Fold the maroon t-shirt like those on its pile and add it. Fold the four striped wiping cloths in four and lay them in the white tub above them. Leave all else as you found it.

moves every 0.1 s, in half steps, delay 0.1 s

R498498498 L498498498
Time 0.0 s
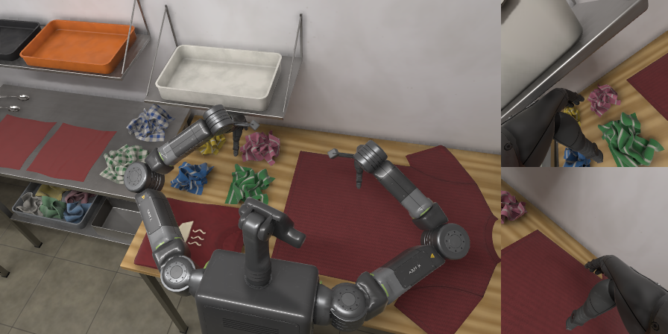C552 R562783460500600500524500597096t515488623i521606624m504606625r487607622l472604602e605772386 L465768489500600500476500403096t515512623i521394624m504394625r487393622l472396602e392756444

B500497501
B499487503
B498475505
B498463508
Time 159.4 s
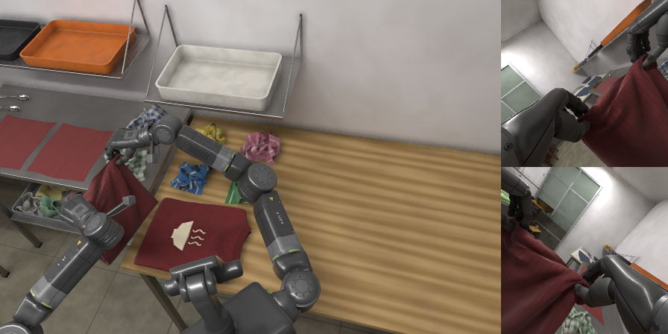C552 R370751463448585501415448503001t525543622i521561626m505556624r487553622l472554609e477757432 L357751414459585532567552447002t512458622i522441626m504440626r487447622l472446609e347738324

R522532506502490498500 L546532501500492498500
R544528493502496494500 L554530491496496496500
R566528487500500492500e572522525 L564530485494500494500e520490524
R574530483500500492500e580522523 L568528483e528472516
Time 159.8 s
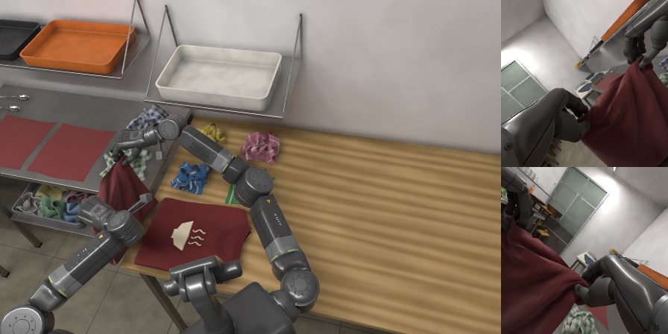C552 R375757464450586498414450496001t525543622i521561626m505556624r487553622l472554609e483762435 L366758414459586529570550450002t512458622i522441626m504440626r487447622l472446609e350737330

R574530481500500492500e580522519 L568530483496500494500e534458512
R568534481500500492500e570524515 L564532485494500494500e538456513
R562532483500500492500e562520509 L560532485494500492500e542454511
R558534485500498492500e558518505 L558532485494500494500e544454511
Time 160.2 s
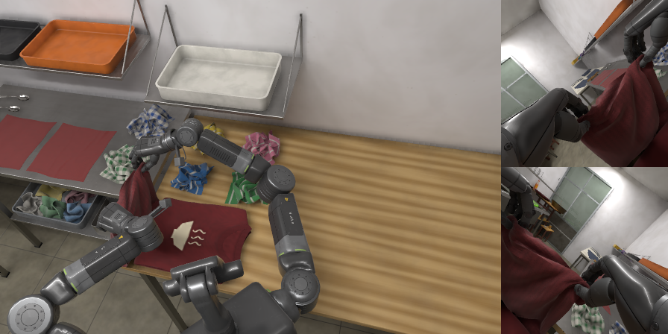C552 R389764461454589499411454497001t525543622i521561626m505556624r487553622l472554609e499766438 L379764411462589527572546448002t512458622i522442626m504440626r487447622l472446609e357729332

R556534485498498492500 L558534485496500494500e546456511
R556534485498500492500 L556536485496500494500e542470517
R556536485500500492500 L556536485496500494500e536488527
R554534485500500492500 L554534487494500494500e528502532
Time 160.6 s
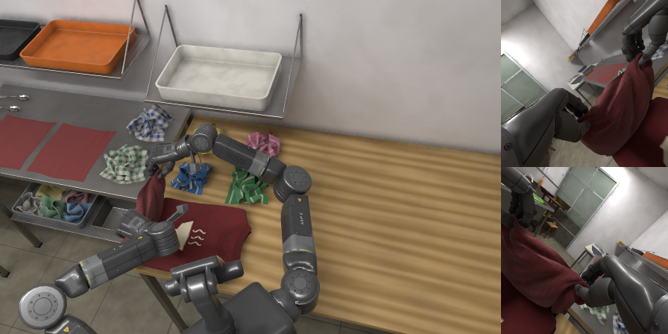C552 R401772459459591498409459497001t525543622i521561626m505556624r487553622l472554609e510770438 L390772409466591524574542447002t512458622i522442626m504440626r487447622l472446609e366722336

R544528487500500494500 L546528489496500494500e522506530
R532520490500500496500 L532520490496500494500
R518510492 L516510492
R506502494500498498500 L506504494
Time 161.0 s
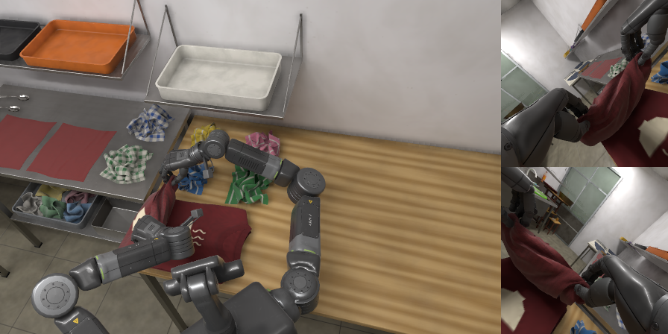C552 R409777457462592499408462497001t525543622i521561626m505556624r487553622l472554609e518772438 L399777407469593522575538446002t512458622i522442626m504440626r487447622l472446609e369723340

hold
hold
hold
hold
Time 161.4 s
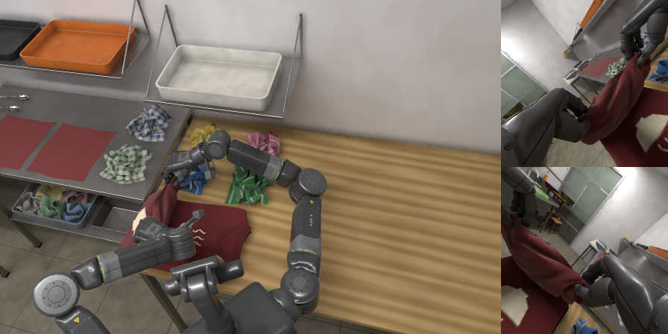C552 R410778457462593498408462496001t525543622i521561626m505556624r487553622l472554609e518772438 L399778407470593521575537446002t512458622i522442626m504440626r487447622l472446609e369723340

hold
R498496496 L496498496
hold
hold
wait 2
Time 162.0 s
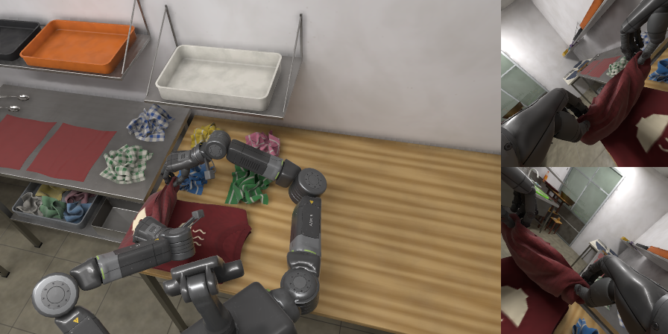C552 R409778457462593498408462496001t525543622i521561626m505556624r487553622l472554609e517771438 L399778407470593521575537446002t512458622i522442626m504440626r487447622l472446609e368723340

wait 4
R508504494500500498500 L508504494
R518512492 L518512492500500498500
R530524490500500496500 L530524490498500498500
R538530489500500494500 L538530489498500496500e530496520
R544534487500500494500 L542534489496500496500e540486519
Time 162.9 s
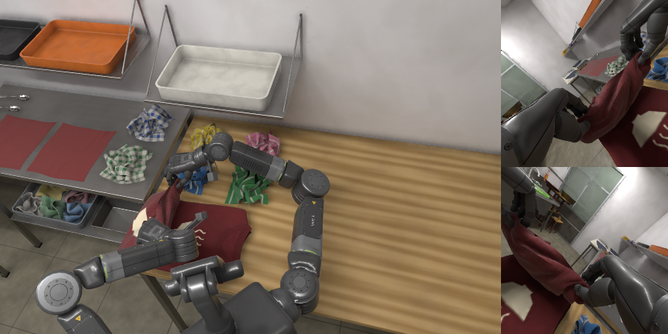C552 R413781456464593498407464496001t525543622i521561626m505556624r487553622l472554609e523773437 L403781406471593521576536445002t512458622i522442626m504440626r487447622l472446609e372724343

R544534487500500494500 L542534487496500496500e538490519
R544534487500500494500 L542534487496502496500
R542534487500500494500 L542536487498502494500
R542534487500500494500 L542534489498502494500
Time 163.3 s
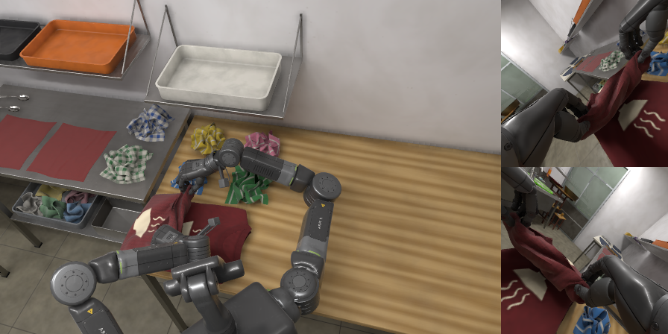C552 R423789454468595499405468497001t525542622i521561626m505556624r487553622l472554609e531776435 L412788404473595519576533444002t512458622i522442626m504440626r487447622l472446609e378723348

R542534487500498494500 L544536487496500494500
R544534487500498494500 L544536487496500496500e523530538
R544534489500500494500 L544536489496502496500e517544542
R544536489500500494500 L542536489496502496500e521540538
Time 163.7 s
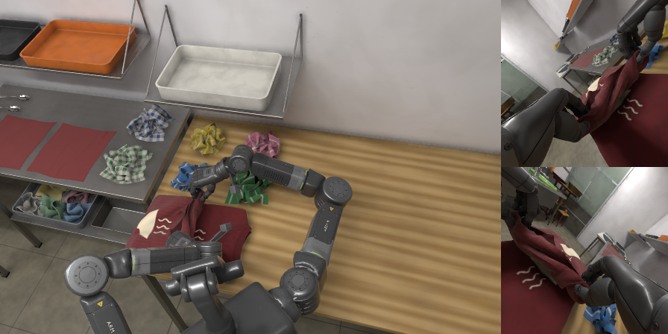C552 R431796452471596499404471496001t525542623i521561626m505556624r487553622l472554609e539778431 L420796402477596517577529443002t512458622i522442626m504441626r487447622l472446609e383729355

R542536489500500492500 L542536489496502494500e524538534
R542534487 L542534489498500494500e522542534
R544536487500500494500 L544536487496500494500e521550536
R544536487500500492500 L544536487496502496500e524544532
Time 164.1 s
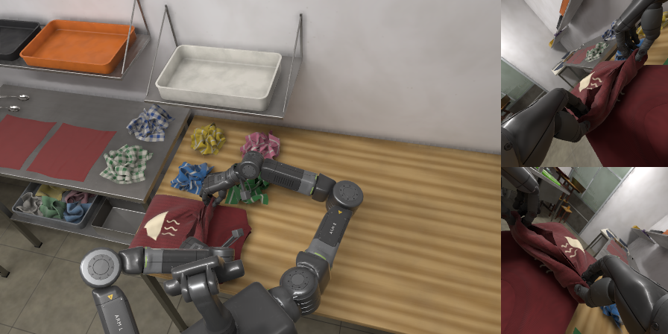C552 R440803450475597499403474496001t524542623i521561626m505556624r487553622l472554609e547779427 L429804400480597515577525442002t513458622i522442625m504441626r487447622l472446609e387737362

R542534489500500492500 L542534489496502496500
R534528490500500494500 L534528490498502496500
R524520490 L524520492498500496500t505479491
R514512494 L514512494
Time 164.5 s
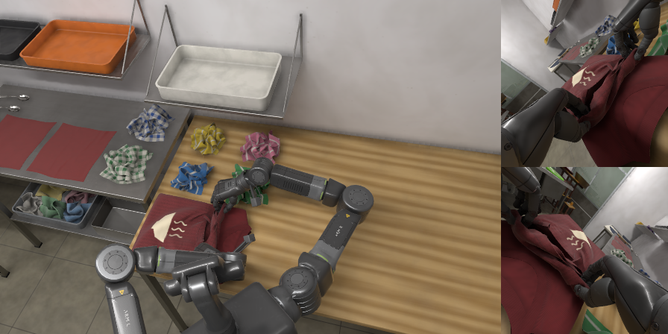C552 R448810448478598499403478496002t524542623i521561626m505556624r487553622l472554609e553779423 L437810399483598513577522440003t513459623i522442625m504441626r487447622l472446609e392742366

hold
R502504498498498496500 Lr500501500
hold
hold
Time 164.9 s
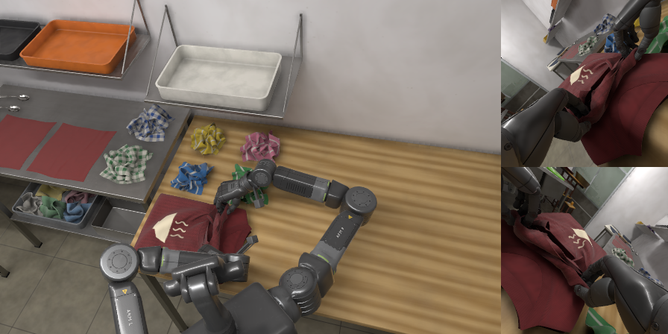C552 R449811448478598499402478496002t524542623i521562626m505556624r487553622l472554609e553779423 L438811398483598513578521440003t514460623i522442625m504441626r487447622l472446609e393743367

R502504498500500498500
hold
hold
hold
